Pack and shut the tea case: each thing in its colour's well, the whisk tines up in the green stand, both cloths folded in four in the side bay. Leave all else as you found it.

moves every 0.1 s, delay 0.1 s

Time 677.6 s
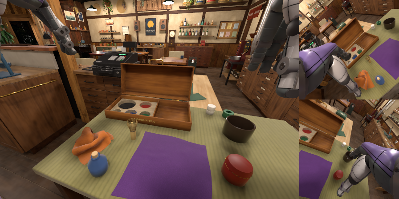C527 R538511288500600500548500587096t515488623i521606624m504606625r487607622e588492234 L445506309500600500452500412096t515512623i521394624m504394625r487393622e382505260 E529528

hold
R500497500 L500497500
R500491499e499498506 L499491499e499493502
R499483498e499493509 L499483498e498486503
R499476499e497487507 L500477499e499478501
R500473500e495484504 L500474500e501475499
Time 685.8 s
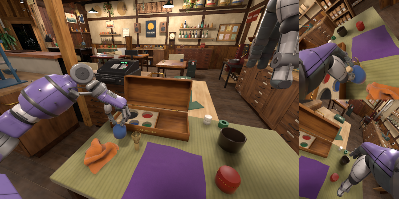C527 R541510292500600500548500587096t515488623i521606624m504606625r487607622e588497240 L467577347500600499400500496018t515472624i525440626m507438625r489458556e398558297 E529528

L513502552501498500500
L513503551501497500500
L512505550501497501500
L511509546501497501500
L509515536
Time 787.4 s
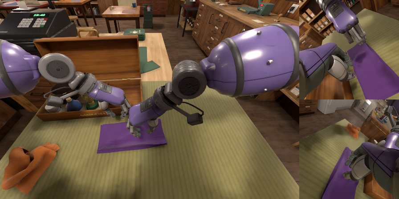C547 R493589293500600500400500490019t515530625i523564625m506564625r490540566e585513286 L469589311500600500401500490018t515470625i523437625m506436625r490460566e386521271 E503548

hold
hold
R494507497i500501500 L507506499t500501500i500499500
R487514496t500494500i500506500m500506500 L514513499t500507500i500494500m500494500
R484517495500499501500t500488500i500512500m500511500 L517517498500499499500t500512500i500488500m500488500
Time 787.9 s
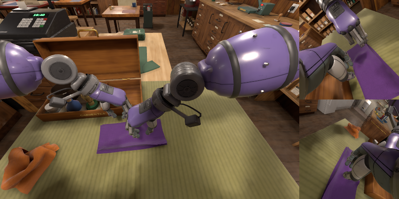C547 R491591293500600500401500490019t515530625i523564625m506564625r490540566e583514287 L471591311500600500401500490019t515470625i523436625m506436625r490460566e386522271 E503548

R484517495t500486500i500513500m500513500 L517517498t500513499i500487500m500487500
R485517495 L517518498m500491500
R486519495500499501500e481504509 L515519499t500505500
R490521497e485506508 L510520499
R494522498 L506521499
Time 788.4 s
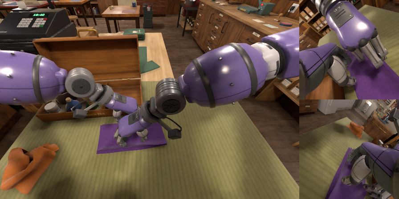C547 R484600290499600499401499489047t515516625i523578625m507578625r490540566e573517292 L478600310501600500401501489047t515484624i523422625m507422625r490460566e393524279 E503548

R498517499 L502518499e506505506
R500512500 L501513500
L500506501
R500503500
Lt500499500
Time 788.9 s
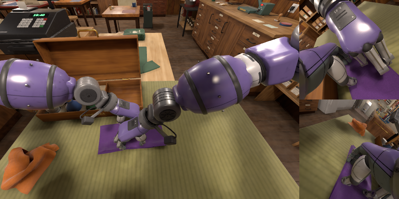C547 R482607290498600500401498488048t515515625i523578625m507578625r490540566e570521294 L480607310501600500401501489049t515486625i523422625m507422625r490460566e395527282 E503548

hold
R501502500500500500500t500505500i500497500m500497500 Lt500495500i500502500m500503500
Rt500507500i500495500m500495500 Lt500494500i500505500m500505500
Rm500495500
Rt501506500i500495500m500495500 Lt500495500i500505500m500505500
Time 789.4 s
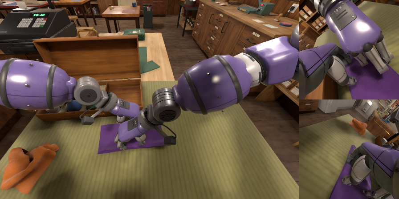C547 R482607290499600500401499488042t514517625i523575625m507574625r490540566e570521294 L480607310501600500401501489043t515483625i523425625m507425625r490460566e395526282 E503548

Rt501506500i500495500m500495500 Lt500495500i500504500m500505500
Rt501506500i500495500m500495500 Lt500495500i500504500m500505500
Rt500506499i500495500m500495500 Lt500495500i500504500m500505500
Rt500507499i500495500m500495500 Lt500494500i500504500m500505500
Rt500506500i500495500m500495500 Lt500494499i500504500m500505500
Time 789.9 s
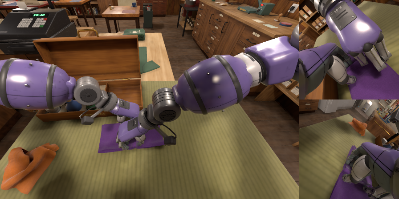C547 R482607290499600500401499488030t515522625i523568625m506568625r490540566e570520294 L480607310501600500401501489035t515481625i523431625m507431625r490460566e395526282 E503548

Ri500495500m500495500 Lt500493499i500504500m500505500
Rt501505500i500495500m500495500 Lt501494500i500504500m500505500
Rt501506500i500495500m500495500 Li500504500m500505500
Rt501507500i500495500m500495500 Lt500495500i500504500m500505500
Rt500506500i500495500m500495500 Lt500494500i500504500m500505500
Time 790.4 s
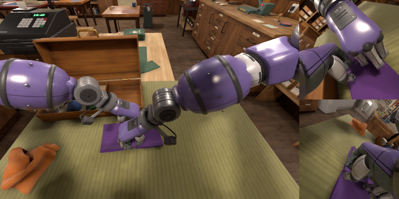C547 R482607290499600500401499488016t515529625i524560626m507559626r490540566e570521294 L480607310501600500401501489021t515475625i523438625m507440625r490460566e395526282 E503548

Rt500507500i500494500m500494500 Lt500493500i500505500m500505500
Rt501508499i500494499m500494499 Lt501494500i500505500m500505500
Rt501504499i500493499m500493499 Lt501493500i500505500m500505500
Rt501503499i500493499m500493499 Lt500493499i500505500m500505500
Ri499493499m499493499 Lt500492499i500505500m500506500
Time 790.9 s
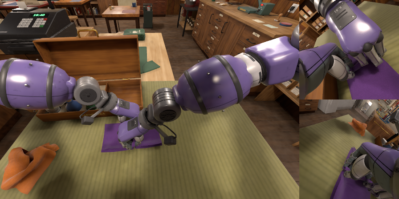C547 R482607290498600500401498488007t514531625i525555626m507553626r490540566e570521294 L480607310501600500401501489007t515468625i524445626m507447626r490460566e395526282 E503548

Rt502509498i498496498m499497498 Lt500492499i500506499m500506499
Rt502516497i498494498m499495497r500501498 Lt500498500i500506499
Rt503522494i497492497m499493496r500500497 Lt500495498i499503499
R501503501t504522494i498492497m499492496r500500497 Lt501488496i498505498m499506497r500500498
Rt505519494i498494497m499492496r500500497 Lt501482495i498507497m498508496r500500497
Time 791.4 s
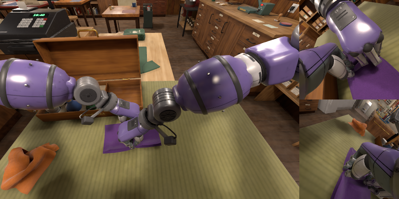C547 R482607290498600500401498488000t512535625i523548625m506550625r490540564e570521294 L480607310501600500401501489001t515467625i524450626m507450626r490460566e395526282 E503548

Rr500500497 Lt502480494i498507497m498509495
Rr500500497 Lr500500497
R501502500t505519494r500501497 L499501500r500500497
R501496500500500499500r500501497 L499496500
R500490501500500498500r500501497 L499490500500499501500r500500497
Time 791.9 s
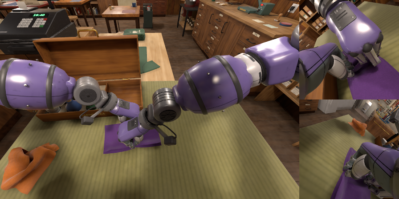C547 R482607290498600500401498488000t512535625i523548625m506550625r490541559e570521294 L480607309501600500401501489000t514466625i523452625m507450626r490460561e395526282 E503548

R500491500r500501498 L500491500
L500496500r500499497
Rr500501499
Rr500501499 Lr500499498
Lr500499498
R500498500 L500498500r500499499
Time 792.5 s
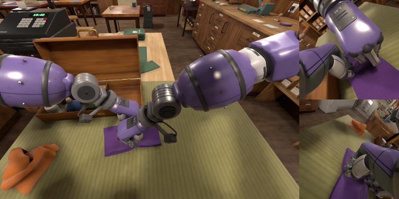C547 R482604290500600500401500488000t511535625i522547624m506550625r490543556e570518294 L480604309500600500401500488000t514466625i523452625m507450626r490459557e395525281 E503548

R501488503 L502488503r500498499
R503476506 L503476506500501500500
R504466508 L504465508
R505458510e514484491 L505458510e502481498
R505452511e515481489 L506452511e504478500
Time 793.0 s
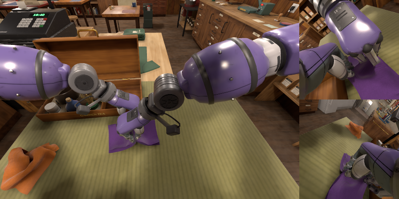C547 R483595292500600500401500488000t511535625i522547624m506550625r490543556e574515292 L481595312500600500401500489000t514466625i523452625m507450626r490457556e394522280 E503548

R506450513500501500500e514483489 L507451513e506480501
R509453518e514489490 L509453518e510483505
R512457524e512493491 L512457524e514484509
R514466530e510498494 L515465529e520488514
R516476533e506503497 L516476533500501500500e525492518
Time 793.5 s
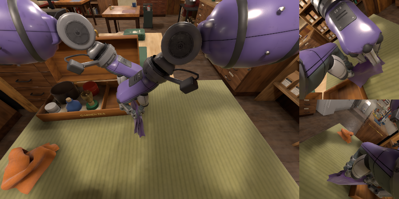C547 R488570301500600500401500489000t511535625i522547624m506550625r490543556e581507286 L486570320500600500401500489000t514466625i523452625m507450626r490457556e399511282 E503548

R518486537e504507500 L518486537
R518494538e501508502 L519494538
R519499539 L520499539
R519502539500501500500 L519502539
R519503539 L519503539
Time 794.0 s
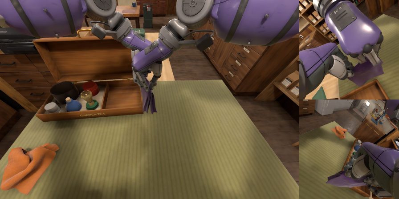C547 R497563320500600500401500489000t511535625i522547624m506550625r490543556e583511286 L495563339500600500401500490000t514466625i523452625m507450626r490457556e415511293 E503548

R518502538e491509507 L519503539
R516503533e490504506 L516502534
R513502528 L513501528501500500500
R509501519 L509501520
R506501512 L506501513
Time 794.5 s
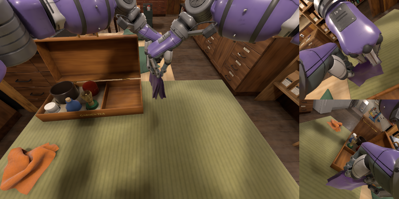C547 R506564337499600500401499490000t511535625i522547624m506550625r490543556e579516289 L504564357500600500401500490000t514466625i523452625m507450626r490457556e435516301 E503548

R503500506 L503500507
hold
hold
R500500500
hold
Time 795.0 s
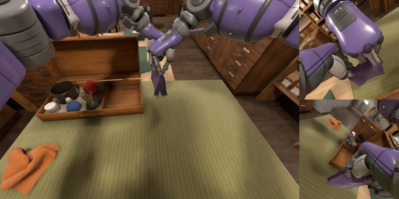C547 R508564342500600500401500490000t511535625i522547624m506550625r490543556e577517290 L506564362500600500401500490000t514466625i523452625m507450626r490457556e440518302 E503548

hold
hold
R498511500 L498512500
R495524500 L495524500e494510501
R490532499 L490532500e490511500
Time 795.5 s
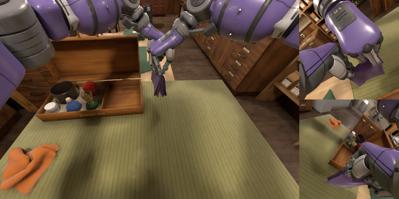C547 R508565342500600500401500490000t511535625i522547624m506550625r490543556e577517291 L506565362500600500401500490000t514466625i523452625m507450626r490457556e440519302 E503548

R485531499 L485530499
R477526497 L477525497
R471521496e482505507 L470521496
R468515497e479502507 L468515497
R466513497 L467514496
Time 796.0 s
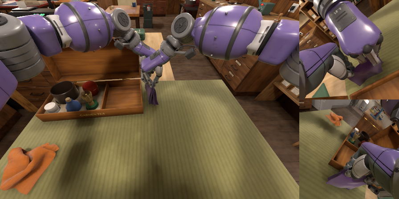C547 R498580341500600500401500490000t511535625i522547624m506550625r490543556e572524294 L496580361500600500401500490000t514466625i523452625m507450626r490457556e431525301 E503548

R467517496 L467517496
R469518496 L468519497
R471521497 L471521497
R472523497 L472522497
R473521497e477510503 L473522497e487509495
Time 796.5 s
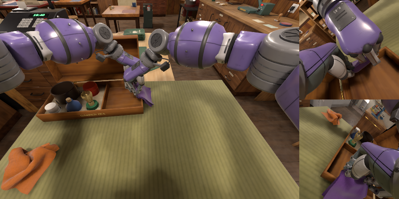C547 R481590339500600500401500490000t511535625i522547624m506550625r490543556e559529297 L479590359500600500401500490000t514466625i523452625m507450626r490457556e418530297 E503548

R474518498e477507502 L474519497
R474515497 L474514498
R474513497 L474513497
R475510497 L475511497
R476509497 L477509497
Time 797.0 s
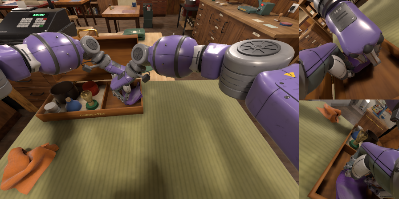C547 R467599338500600500401500490000t511535625i522547624m506550625r490543556e546534298 L465599357500600500401500490000t514466625i523452625m507450626r490457556e411534293 E503548

R478507497 L479506498
R482505498 L482505499
R490503499e491507498 L489503499
hold
hold
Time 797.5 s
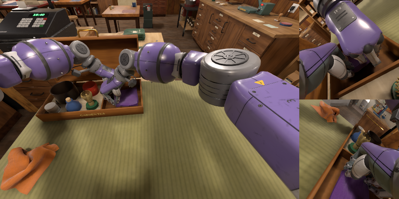C547 R457602337500600500401500490000t511535625i522547624m506550625r490543556e537539297 L455602356500600500401500490000t514466625i523452625m507450626r490457556e407537290 E503548

hold
R500500500
Ri499496498 Li499505498
Rt504512496i501502500m500499498r500499502 Lt502487496i500499500m499502498r500501502
Rt504499499i502513502m501510500r500499505 Lt501500498i501488501m500490499r500503506
Rt504491500i501519501m501518500r500497507 Lt501509499i501483501m500482500r500502506
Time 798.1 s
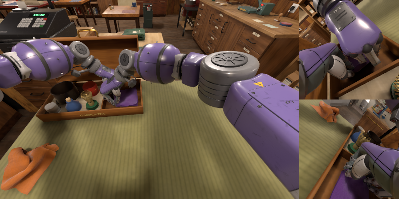C547 R457602337500600500401500490000t512535625i523548625m506551625r490542557e537539297 L455602356500600500401500490001t515466625i523451625m506449626r490457557e407537290 E503548

Rt503487500i501519500m500518500r500498507 Lt500512500i500481500m500482500r500502507
Ri500513499m500510500r500499505 Li500487499r500501505
Rt500496500m500505501r500500503 Lt500504500i500494499m500496499
Ri500501500m500505501
hold
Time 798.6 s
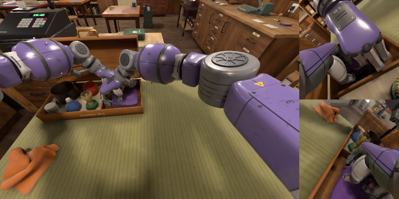C547 R457602337500600500401500490029t515524624i524570625m506567625r490540566e537539297 L455602356500600500401500490031t515476624i524430625m506430625r490460566e407537290 E503548

Rm500505501
R498498500m500506501 L500498500i500501500
R499490500 L500490500
R499479499m500506502e504495501 L500481500e497487500
R502471500e508495501 L502474501
R507465501m500499500e511490502 L505469500
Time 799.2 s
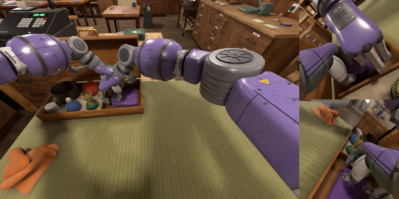C547 R457596337500600500401500490031t515524625i524569626m506573626r490540566e538538298 L455597356500600500401500490030t515476624i524431625m506430625r490460566e406534290 E503548

R513458500m500497499 L508461499
R519452496m500497499 L507455497
R527454490 L497455490
R533461486499501500500 L486460482e480480483
R534474486498505502500 L479471478500496500500
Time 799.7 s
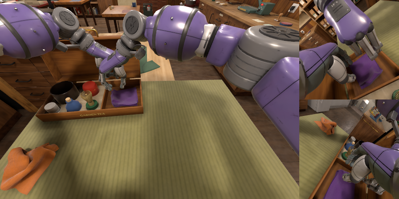C547 R465576335500600500401500490030t515524625i524569626m506570625r490540566e549528298 L457578355500600501401500490030t515476624i524431625m506430625r490460566e403525288 E503548

R531486489496509504500e543493492 L480483479499492500500
R527495493493513506500e539499491 L485494484499488500500
R525497496492515507500e537501489 L490497489500485500500
R525499497493516507500 L492499491500483500500
R527501497493517507500 L491499491500482500500
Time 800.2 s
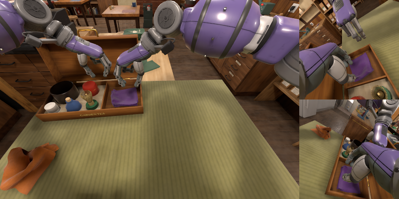C547 R482568329489599492401490512030t515524625i524569626m506570625r490540566e571524294 L448569345500600501405500470030t515476624i524431625m506430625r490460566e391520276 E503548

R527502497493516507500 L491501491499482500500
R527501497492516507500 L491501491499482500500
R527501497492516508500 L492501490500482500500e488495480
R526501497493516508500 L492501490500482500500
R526501496493516507500e530501477 L491501490500482500500
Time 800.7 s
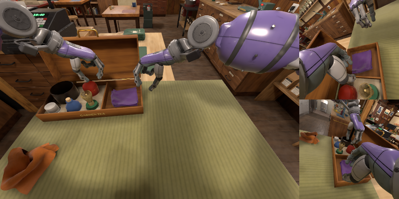C547 R496568327472595485412481543030t515524625i524569626m506570625r490540566e590527284 L443569340500600500420500440030t515476624i524431625m506430625r490460566e383518266 E503548

R526501496493516507500e528498476 L491501490500482499500
R526501497493516507500 L492501490500483500500
R527501497493516507500 L492501490500482500500
R528502496493516507500 L491501490500482500500
R527502496493516507500 L491501490500482500500
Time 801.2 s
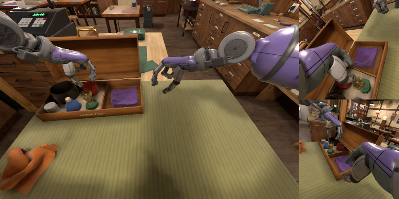C547 R508568325457589484429477567030t515524625i524569626m506570625r490540566e605528271 L439569335500600500441500419030t515476624i524431625m506430625r490460566e378519257 E503548

R526502496493516507500 L492501491500483500500
R526501496493516507500 L492501491500484500500
R526501495493516507500e516497472 L494501493500488500500
R527501495493517507500 L495501495500491500500
R526502496493516507500 L498501498499495500500
